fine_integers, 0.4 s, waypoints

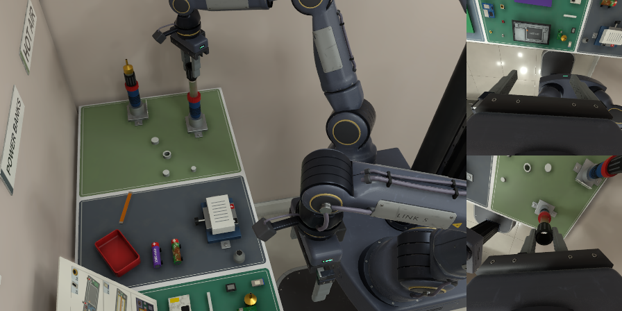R 428 -490 222, 0 0 -100, 49 -87 0, 31. L 332 216 335, 0 0 -100, 0 -100 0, 110. Base. Camera 538 574 1059, -14 -65 -75, -98 21 0
42827,-48971,22200,-30375,-7908,46,3108,33166,21600,33547,-31404,1,31,11000,0,0,0

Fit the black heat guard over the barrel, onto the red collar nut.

42814,-49018,20295,-30387,-7910,50,2733,33177,21582,33547,-31403,1,36,11000,-16,-6,1
